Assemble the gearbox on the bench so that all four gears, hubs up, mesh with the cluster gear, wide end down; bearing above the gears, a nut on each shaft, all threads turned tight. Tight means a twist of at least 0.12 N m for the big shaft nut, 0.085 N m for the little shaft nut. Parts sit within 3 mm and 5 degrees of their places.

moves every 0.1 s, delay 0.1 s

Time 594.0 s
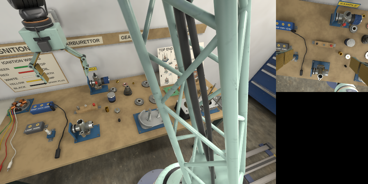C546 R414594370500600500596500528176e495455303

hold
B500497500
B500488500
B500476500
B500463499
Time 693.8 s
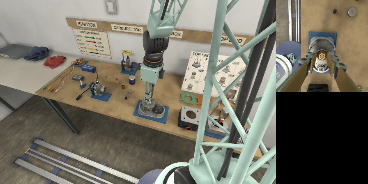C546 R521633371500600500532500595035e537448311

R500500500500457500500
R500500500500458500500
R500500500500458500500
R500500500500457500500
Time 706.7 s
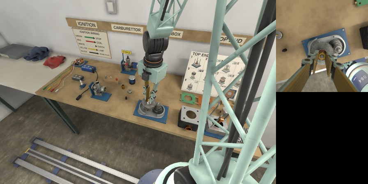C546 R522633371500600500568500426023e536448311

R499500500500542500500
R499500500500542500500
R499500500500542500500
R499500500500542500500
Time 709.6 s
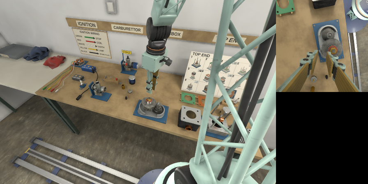C546 R525625383500600499442499418029e539447311

R511505534501481499500
R510506533501481499500
R510508534501481499500
R511509533502482500500
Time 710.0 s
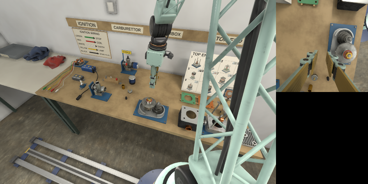C546 R530627397500600498468498405029e541452322

R511509532502482500500
R510508533502481500500
R510509534501481499500
R511509533501481499500
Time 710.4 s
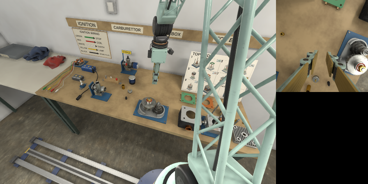C546 R534631411499600499494499400029e542457333

R510509533502481500500
R510509532502481500500
R510509533502482500500
R511509533502481499500
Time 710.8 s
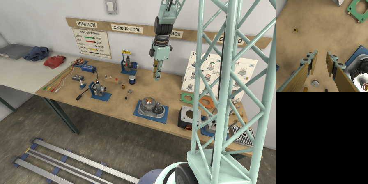C546 R539634425499600499522499402029e544463344

R511509533502481499500
R510509533501481500500
R510509533501482500500
R510509533502482500500
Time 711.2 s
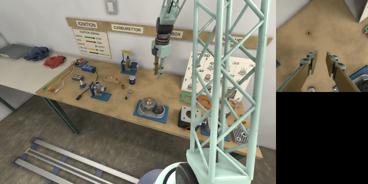C546 R543638439500600498548499412029e546470354

R510508532502481500500
R510510532502481500500
R509513529502481500500
R508516524502481499500
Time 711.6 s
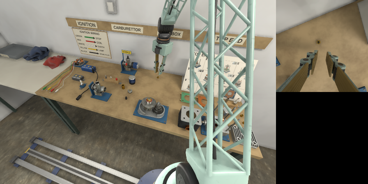C546 R547642452499600499570499428029e549478363

R506520520502482499500
R504523513501483500500
R502524508501484500500
R501519504502488500500
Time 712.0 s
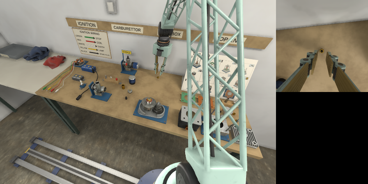C546 R550650459500600498586499449029e550486372

R500511501502493500500
R500505500501497500500
hold
hold
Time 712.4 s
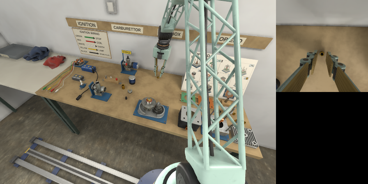C546 R550655460500600500591500458029e550489375

hold
R500503500
R500507500500501500500
R501512500
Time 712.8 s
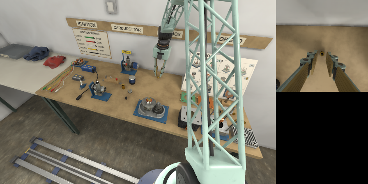C546 R550655460500600500591500457029e550489375

R500513500500502500500
R500511501
R500507500
hold
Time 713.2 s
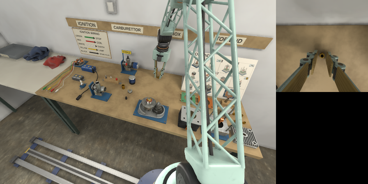C546 R550660460500600500590500456029e550491377

hold
hold
R500500500500500500470
hold
hold
